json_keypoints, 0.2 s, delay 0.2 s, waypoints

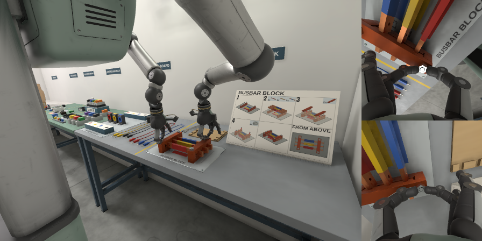R 525 -84 64, 13 0 -99, 99 -10 13, 11, tips 0 -16 129, 23 78 145, 0 13 130, -23 78 145. L 385 96 63, 13 7 -99, -89 -44 -15, 12, tips 0 17 129, 23 -94 136, 0 -12 130, -23 -94 136. Base. Camera -135 -450 387, 75 60 -29, 61 -79 -7
{"right": {"points": [509.0, -83.9, 183.2, 509.7, -82.9, 62.2, 540.3, -85.9, 66.3], "thumb": [0.0, -16.2, 128.7], "index": [23.0, 77.6, 145.0], "middle": [0.0, 12.6, 130.4], "ring": [-23.0, 77.6, 144.9]}, "left": {"points": [369.3, 88.0, 182.0, 370.6, 89.3, 60.9, 399.1, 103.5, 65.7], "thumb": [0.0, 17.5, 128.8], "index": [23.0, -94.3, 135.8], "middle": [0.0, -12.4, 130.1], "ring": [-23.0, -93.7, 135.7]}, "base": [0.0, 0.0, 0.000]}

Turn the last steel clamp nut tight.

{"right": {"points": [507.3, -86.4, 181.7, 508.1, -85.8, 60.6, 540.0, -85.9, 65.1], "thumb": [0.0, -17.2, 128.7], "index": [23.0, 77.2, 145.2], "middle": [0.0, 13.6, 130.4], "ring": [-23.0, 77.4, 145.0]}, "left": {"points": [370.1, 86.7, 181.3, 370.6, 87.6, 60.1, 399.2, 104.8, 65.1], "thumb": [0.0, 18.5, 128.8], "index": [23.0, -94.2, 135.8], "middle": [0.0, -13.4, 130.1], "ring": [-23.0, -93.8, 135.6]}, "base": [0.0, -0.1, 0.000]}
